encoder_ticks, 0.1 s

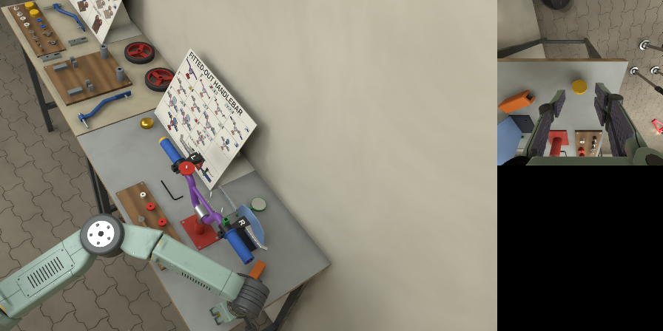R joints -10 109 103 72 76 98 31, 784 -198 66, 0 27 -96, -100 0 0, 50. Torso joints 600. Base. Camera 454 -502 1263, 44 45 -78, 82 -56 14
1935,3287,3222,2869,2913,3158,2404,50,600,0,0,2048

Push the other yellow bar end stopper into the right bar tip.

1958,3285,3241,2856,2925,3175,2400,50,600,0,0,2048
